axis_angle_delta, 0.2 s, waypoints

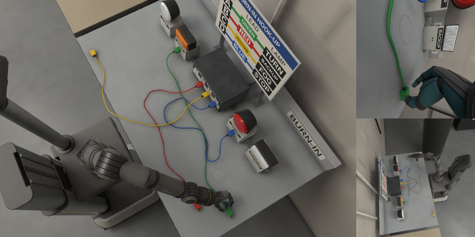R 424 -424 31, 4 -70 -71, 100 5 0, 14, tips 13 20 104, 14 57 105, 6 36 61. Base. Camera 241 -357 1255, 15 28 -95, 87 -49 0

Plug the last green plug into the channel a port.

position: 0.2 -1.6 -1.9; rotation: -0.91 -0.40 0.12 0.1; gripper: 1.9; thumb: -0.1 -0.3 0.1; index: -0.1 0.4 0.1; middle: 0.0 0.0 0.2
